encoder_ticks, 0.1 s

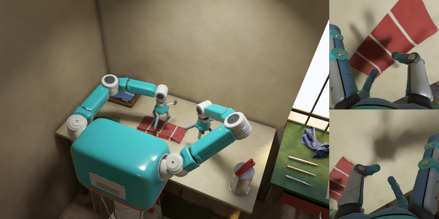R joints 123 70 -121 117 -68 62 56, 418 -269 130, 0 -1 -100, -100 -1 0, 27, tips 0 -20 123, 96 0 109, 0 21 123, -96 0 109. L joints 98 25 -82 82 -82 83 -14, 468 6 93, -1 0 -100, 1 -100 0, 46, tips 0 30 123, 96 0 109, 0 -29 123, -93 0 111. Torso joints 334. Base. Camera -684 -557 1460, 64 30 -71, 43 -90 0
3450,2842,671,3380,1271,2755,2680,27,0,-20,123,96,0,109,0,21,123,-96,0,109,3165,2335,1120,2977,1110,2993,1887,46,0,30,123,96,0,109,0,-29,123,-93,0,111,334,0,0,2048

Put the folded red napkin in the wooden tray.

3450,2842,671,3380,1271,2755,2680,27,0,-21,123,96,0,109,0,20,123,-96,0,109,3150,2328,1111,2976,1094,2974,1890,48,0,31,123,96,0,109,0,-31,123,-96,0,108,334,0,0,2048
